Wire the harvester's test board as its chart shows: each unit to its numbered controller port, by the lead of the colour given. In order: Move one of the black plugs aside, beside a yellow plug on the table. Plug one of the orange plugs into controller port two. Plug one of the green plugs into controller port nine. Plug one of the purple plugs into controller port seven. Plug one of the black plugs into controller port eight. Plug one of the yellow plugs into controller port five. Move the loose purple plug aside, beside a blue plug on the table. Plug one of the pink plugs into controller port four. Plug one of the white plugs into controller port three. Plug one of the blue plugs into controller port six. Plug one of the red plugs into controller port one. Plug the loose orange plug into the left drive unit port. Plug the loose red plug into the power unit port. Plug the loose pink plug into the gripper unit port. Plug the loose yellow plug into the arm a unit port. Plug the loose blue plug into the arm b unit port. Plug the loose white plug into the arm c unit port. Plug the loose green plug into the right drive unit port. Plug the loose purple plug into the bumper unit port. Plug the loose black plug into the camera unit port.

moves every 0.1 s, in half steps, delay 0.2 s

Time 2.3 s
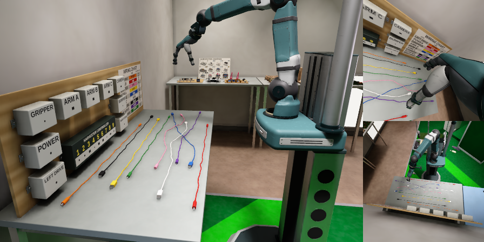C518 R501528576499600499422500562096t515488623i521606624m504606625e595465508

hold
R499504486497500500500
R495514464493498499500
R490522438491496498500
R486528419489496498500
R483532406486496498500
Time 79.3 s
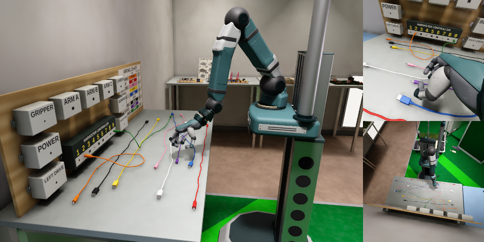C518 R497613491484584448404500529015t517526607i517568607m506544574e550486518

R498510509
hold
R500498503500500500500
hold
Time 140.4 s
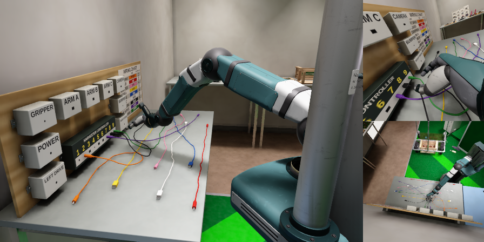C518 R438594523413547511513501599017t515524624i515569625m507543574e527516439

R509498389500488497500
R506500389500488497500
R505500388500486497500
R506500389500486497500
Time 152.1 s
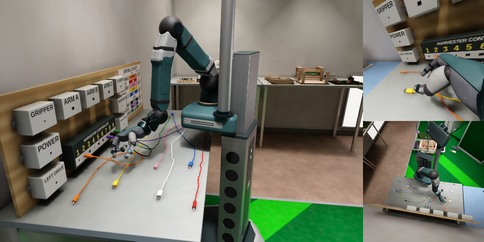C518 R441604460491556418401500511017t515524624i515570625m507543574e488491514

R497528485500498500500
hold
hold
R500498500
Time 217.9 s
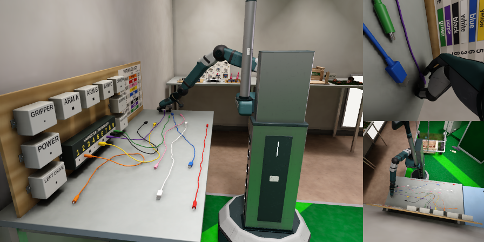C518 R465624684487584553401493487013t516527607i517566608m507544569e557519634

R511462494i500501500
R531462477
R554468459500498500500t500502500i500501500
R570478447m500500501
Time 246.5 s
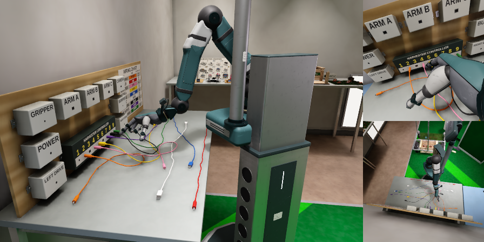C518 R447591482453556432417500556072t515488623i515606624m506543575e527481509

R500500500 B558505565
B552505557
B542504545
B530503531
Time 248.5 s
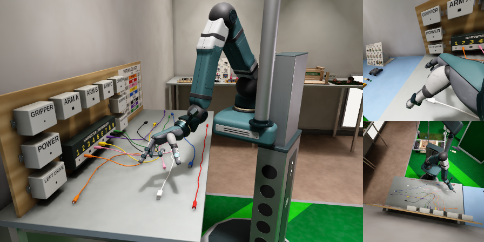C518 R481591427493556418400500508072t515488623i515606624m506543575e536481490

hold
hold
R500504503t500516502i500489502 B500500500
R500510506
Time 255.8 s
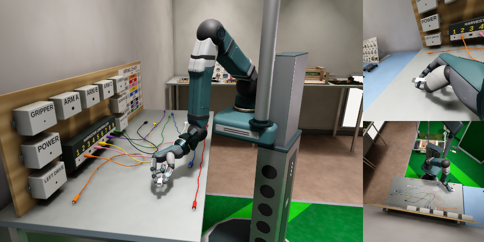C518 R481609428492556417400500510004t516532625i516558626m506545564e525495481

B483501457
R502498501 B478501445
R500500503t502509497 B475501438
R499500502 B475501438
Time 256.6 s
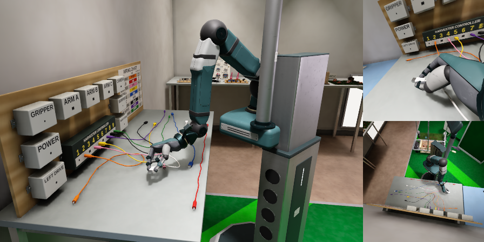C518 R472609450469556423407500537004t517532624i516558626m506545564e528495488

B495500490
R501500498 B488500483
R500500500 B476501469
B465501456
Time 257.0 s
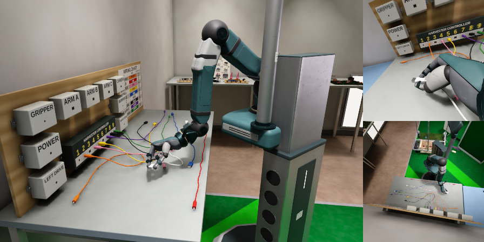C518 R471609454465556425409500542004t517532624i516558626m506545564e530495489

B457502445
B450503436
R500500503 B445504430
B443504428
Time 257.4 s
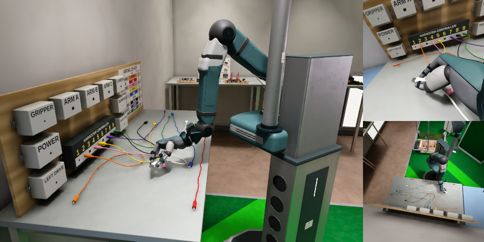C518 R474609459455556430416500554004t517532624i516558626m506545564e536496486

R500500500500500500500 B443504427
B445504430
B449503435
B456502445
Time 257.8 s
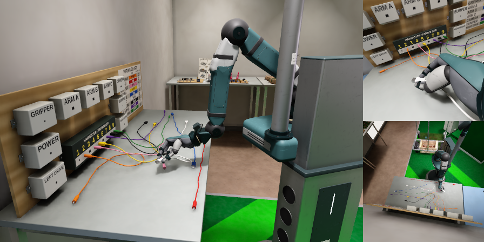C518 R480609467441556442430500571004t517532624i516558626m506545564e546496479

B464502454
B474501466
B485501481
R500500500
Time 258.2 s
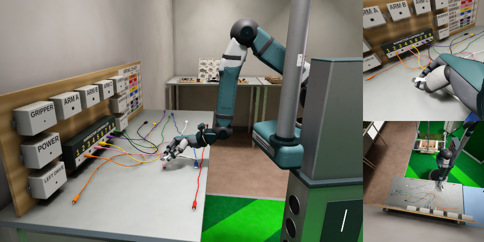C518 R485609471432556452442500582004t517532624i516558626m506545564e553496472

R500500500
hold
hold
hold
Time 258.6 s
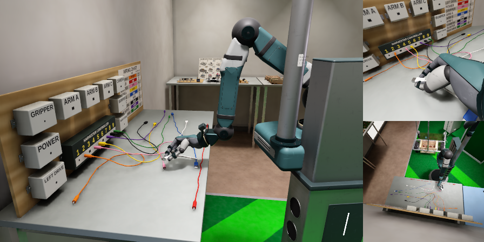C518 R485609471431556453444500583004t517532624i516558626m506545564e554496470

R479500490500498500500 B500500500
R456500480500494500500
R436498471500492500500
R422496464500492500500t500510498
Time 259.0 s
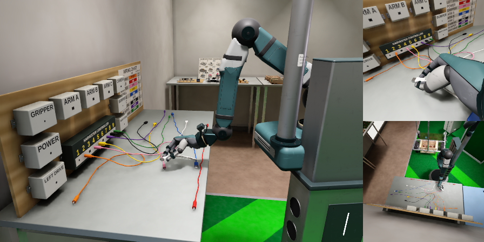C518 R481609468432556452442500581004t517532624i516558626m506545564e553496469

R418498461500490500500t501511497i501490497
R419498462500492500500t501513497i501489497m500500499
R432498468500494500500t501514496i502487496
R447498475500494500500t501515495i502485495
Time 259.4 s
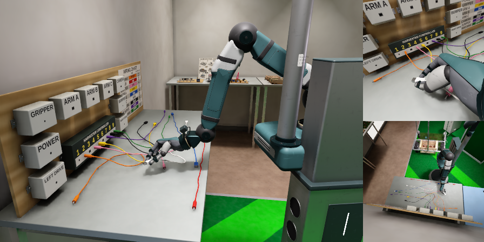C518 R464609460436556448437500577004t517533625i516559626m506545564e550500465

R472498486t501516494i503483494
R493498496
Rt500513496i502486495
Rt500509498i501490497
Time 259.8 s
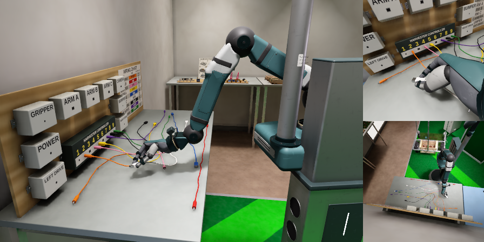C518 R457609457437556446435500576003t517533624i516559626m506545563e548503463

Rt500507498i501491497 B499500499
Rt500508498i501492498 B492500493
Rm500500501 B478500482
B463501470
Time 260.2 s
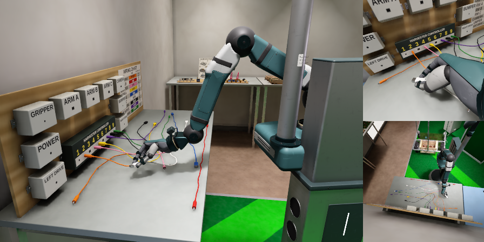C518 R457608457437556446435500576004t517532625i516559626m506545563e548502463

R500500497 B451502461
R502500501 B444502455
B443502455
R500498500500500500500 B447502456
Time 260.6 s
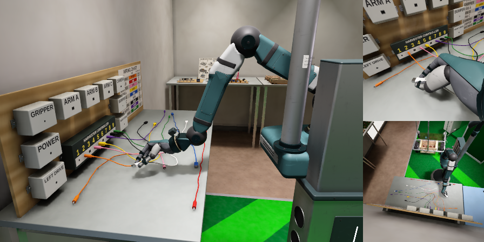C518 R459608457431556453443500582004t516533625i516559626m506545564e550503456

B456501462
B469501474
B484500487
R500500500 B492500494
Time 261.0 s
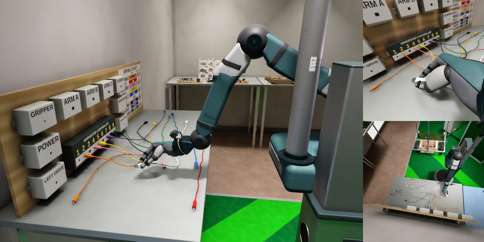C518 R462608455426556462454500589004t516533625i516559626m506545564e553502442

B490500490
B481500481
R501500498 B470501474
B461501467
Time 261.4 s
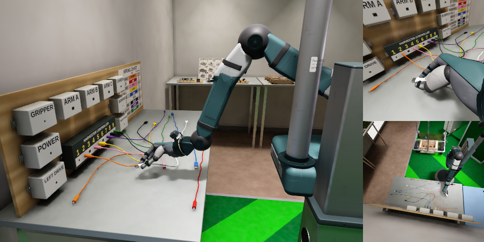C518 R463608455425556464457500590004t516533625i516559626m506545564e553502438

B453502461
B446502455
B440503450
R500500500 B436503446
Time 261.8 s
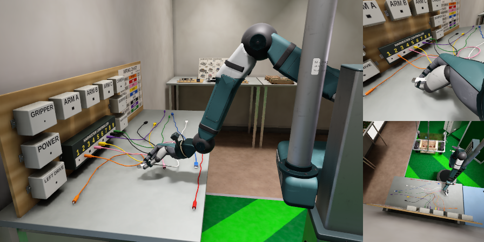C518 R466608454422556472467500594004t516533625i516559626m506545564e553502429

B432503443
B431504442
B431504441
B432504444
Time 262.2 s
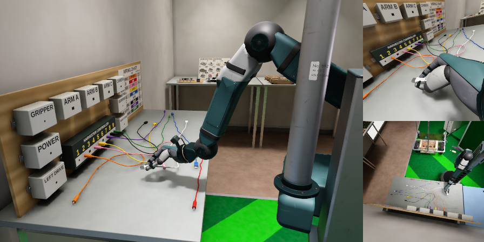C518 R469608451418556485482500598004t516533625i516559626m506545564e551503413

B435503446
B439503449
B444503453
B451502459
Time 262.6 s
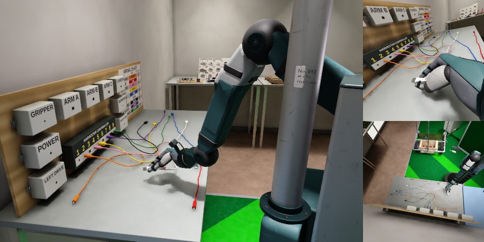C518 R472608448417556500499500600004t516533625i516559626m506545564e546503396

B459502466
B467501472
R502498501 B476501480
R500498500 B485501489
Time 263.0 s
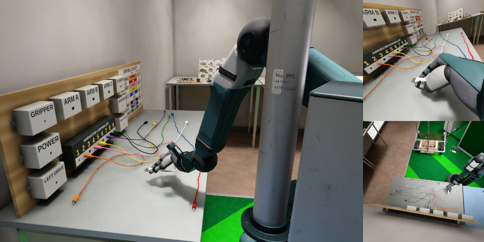C518 R474609446418556510512500599004t516533625i516559626m506545564e541503384

R498500499
hold
hold
hold
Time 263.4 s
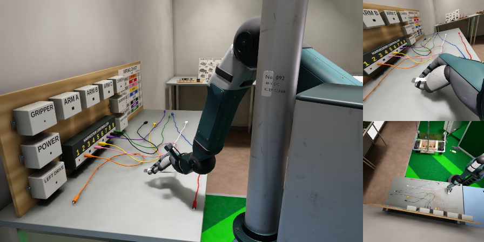C518 R473608444418556511514500599004t516533625i515559626m506545564e538502380

hold
hold
hold
hold
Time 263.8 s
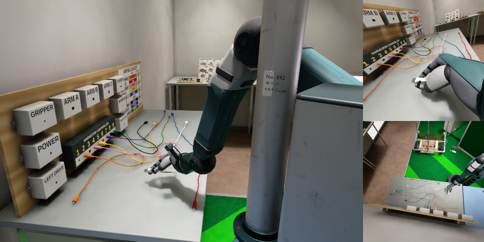C518 R473608444418556512514500599004t516533625i515559626m506545564e539502380

hold
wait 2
R503500503 B500500501
B500500503
R506500502 B500500505
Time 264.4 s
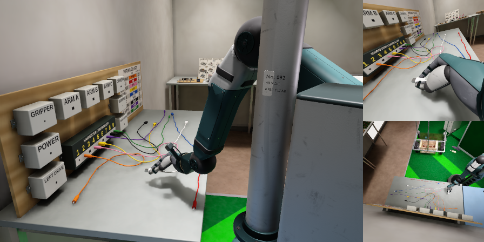C518 R473608445418556512514500599004t516533625i515559626m506545564e539502380

R507498504500502500500 B500500507
R509498505 B500500509
R510500506500502500500 B500500511
R512500510500504500500 B500500512
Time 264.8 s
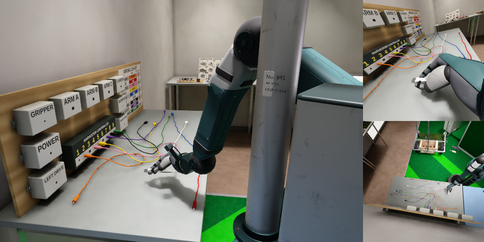C518 R473608444418556511514500599004t516533625i515559626m506545564e538502380

R517500514500504500500 B500500513
R521500516500504500500 B500500514
R525500517500506500500 B500500516
R525498519500506500500 B501500518
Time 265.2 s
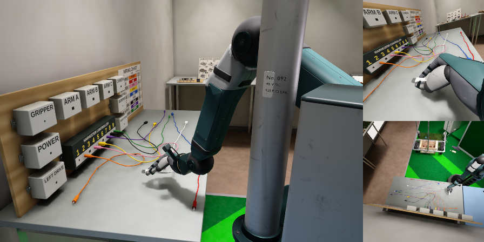C518 R471608443418556510512500599004t516533625i515559626m506545564e537502380

R527498521500506500500 B501500519
R530500523500508500500 B500500519
R534500524500508500500 B500500520
R536500526500508500500 B500500522
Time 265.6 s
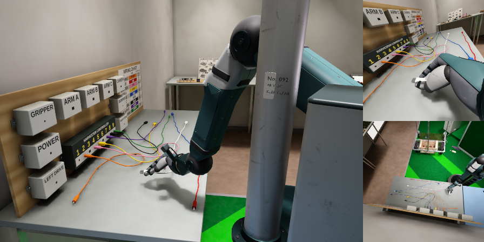C518 R470608442418556509511500599004t516533625i515559626m506545564e536502380

R536500529500508500500 B500500523
R538500530500508500500 B500500523
R540500530501510498500 B500500523
R542500531500510500500 B500500524
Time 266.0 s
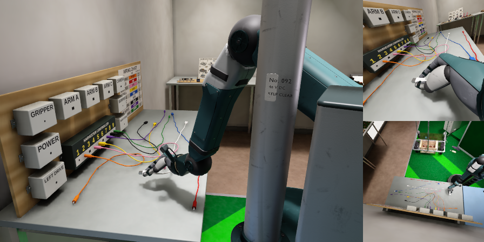C518 R469608441417556509511500599004t516533625i515559626m506545564e535502380

R543500532500510500500 B501500525
R542500534500510500500 B501500525
R544500535500510500500 B500500524
R545498534500510500500 B500500524
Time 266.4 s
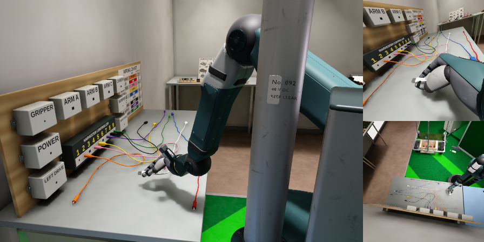C518 R468608440417556508510500599004t516533625i515559626m506545564e535501380

R545498534501510498500 B500500525
R544500535500510500500 B500500524
R542500534500510500500 B500500523
R545500534500510500500 B500500523
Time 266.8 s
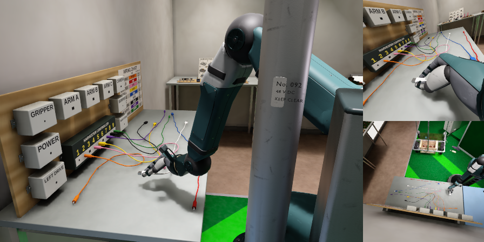C518 R468608440418556508510500599004t516533625i515559626m506545564e534501381

R543500532500510500500 B500500523
R541500533500510500500 B500500521
R539498531500510500500 B501500520
R539498531500510500500 B501500519
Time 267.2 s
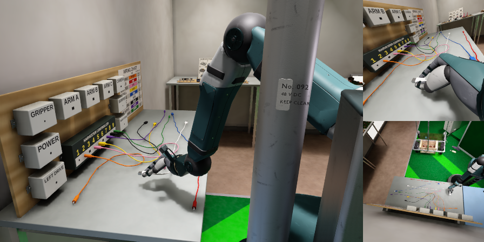C518 R468609440417556509511500599004t516533625i515559626m506545564e533501381

R538500530501508498500 B500500518
R535500527501508498500 B500500517
R534500524500508500500 B500500516
R532500525500508500500 B500500514
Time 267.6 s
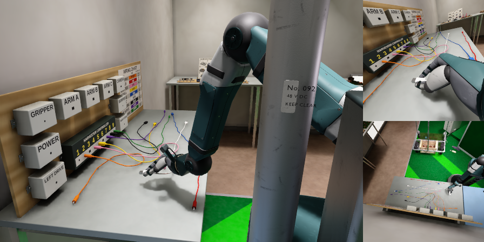C518 R469608441418556510511500599004t516533625i515559626m506545564e533500382

R530500523500508500500 B500500513
R525500519500506500500 B500500512
R522500517500506500500 B500500509
R522500517500506500500i501490497 B500500507
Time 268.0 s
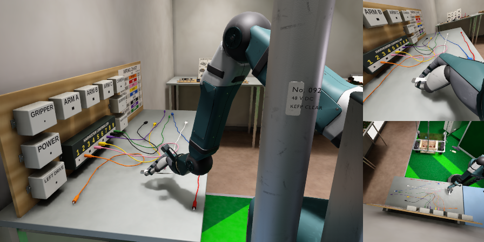C518 R470608442418556510512500599004t516533625i515559626m506545564e533500383

R519500514 B500500506
R515500510501504498500 B500500505
R511498509
R511498509500502500500
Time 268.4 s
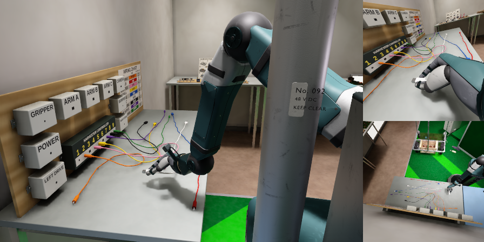C518 R472609443418556511514500599004t516533625i516559626m506545564e534500383

R509500508500502500500
R507500504500502500500
hold
hold
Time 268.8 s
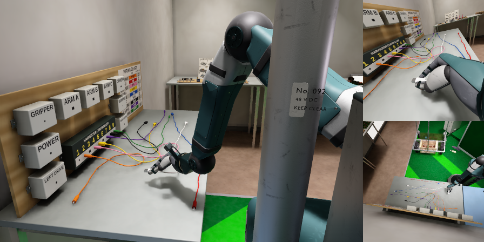C518 R473608444418556512515500599004t516533625i516559626m506545564e534500384

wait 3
R502500501 B500500501
R505500504 B500500503
R507500504500502500500 B500500507
R509500505 B500500511
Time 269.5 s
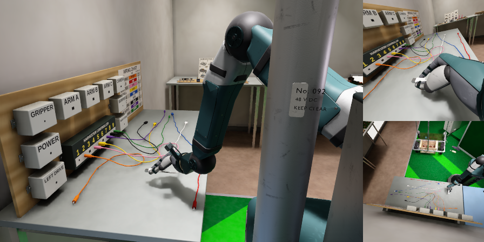C518 R474608445418556513515500599004t516533625i516559626m506545564e535500384

R512498508500502500500 B500500514
R515498513500504500500 B500500517
R522500517500506500500 B500500519
R527500521500506500500 B500500520
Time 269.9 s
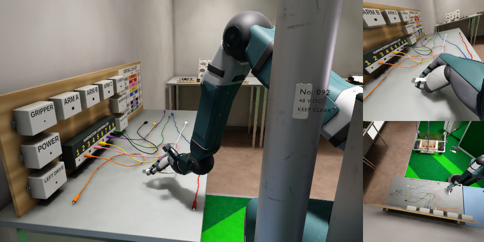C518 R471608442418556511513500599004t516533625i516559626m506545564e533500383

R530500523500508500500 B500500521
R533500526500508500500 B500500522
R533500526500508500500 B500500522
R535500527500508500500 B500500521
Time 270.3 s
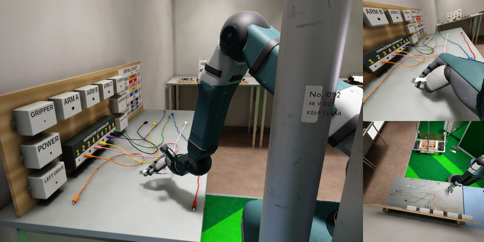C518 R469608441418556510512500599004t516533625i516559626m506545564e532500383

R536500529501508498500 B500500520
R537500527501508498500 B500500517
R533500526500508500500 B500500515
R530500523500508500500 B500500512
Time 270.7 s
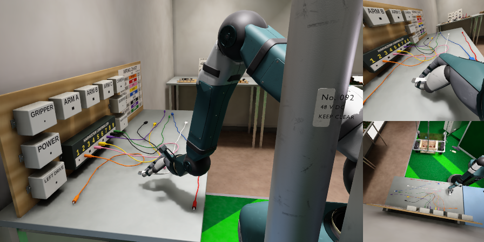C518 R468608441418556510512499599004t516533625i516559626m506545564e531499383

R527500521500506500500 B500500508
R522500517500506500500 B500500504
R517500514
R514500512500504500500
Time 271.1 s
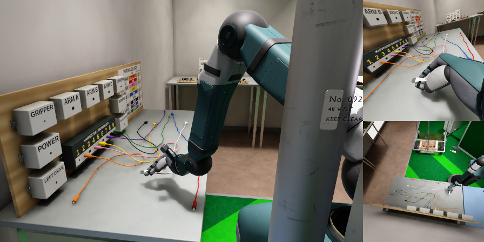C518 R471608442418556512514499599004t516533625i516559626m506545564e531499384

R509498508
R507498504
hold
R502500501
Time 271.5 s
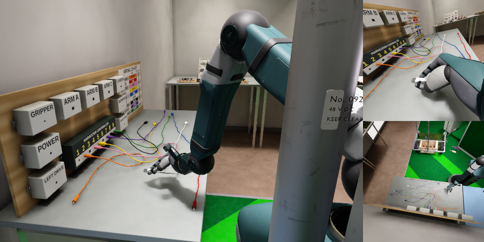C518 R473608444418556513516500599004t516533625i516559626m506545564e532499384

hold
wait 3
R503500503 B500500502
R506500502500502500500 B500500505
R507500504 B501500508
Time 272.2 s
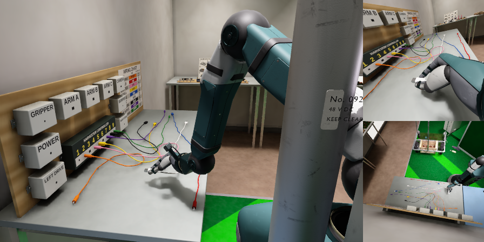C518 R473608444418556513516499599004t516533625i516559626m506545564e533499385

R509498505500502500500 B501500511
R512500508500502500500 B501500514
R518500510500504500500 B501500516
R522500514500506500500 B502500518
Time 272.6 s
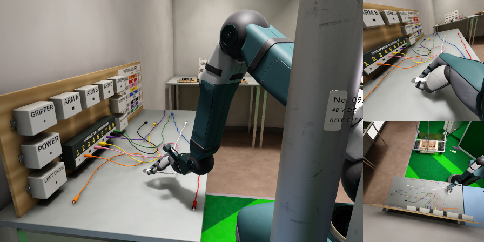C518 R472608443418556512515500599004t516533625i516559626m506545564e532499384

R527500518500506500500 B502500520
R530500521500506500500 B502500522
R533498520500508500500 B501500523
R536498523500508500500 B502500523
